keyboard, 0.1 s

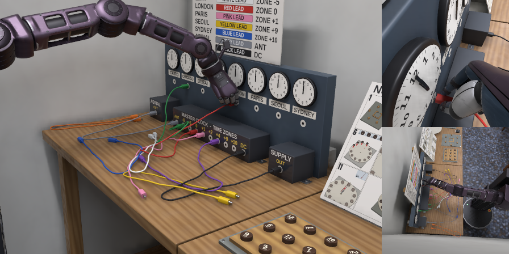R 129 349 1351, 26 74 62, 48 45 -75, 0, tips 4 34 103, 13 52 107, 6 38 52, -9 36 47, -19 35 43. Base. Camera 492, 0 31 95, 100 0 0

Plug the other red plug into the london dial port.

> r1 w1
